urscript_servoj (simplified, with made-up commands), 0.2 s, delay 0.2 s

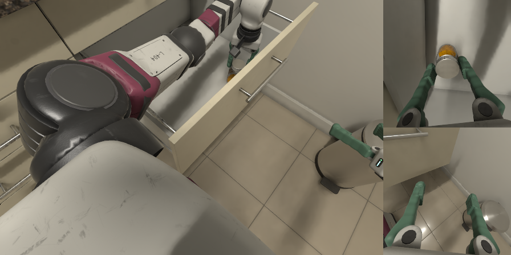R joints 20 28 113 -124 73 -18, 490 -118 214, 63 58 -52, 68 -73 0, 90. L joints 58 25 37 -159 97 -161, 584 258 100, 0 1 -100, -40 92 0, 47. Torso joints 445. Camera 96 42 596, 33 30 -90, 68 -74 0
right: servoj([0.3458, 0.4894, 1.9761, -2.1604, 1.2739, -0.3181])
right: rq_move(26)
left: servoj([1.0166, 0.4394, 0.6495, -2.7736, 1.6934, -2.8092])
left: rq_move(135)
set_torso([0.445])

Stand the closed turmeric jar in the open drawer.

left: rq_move(88)
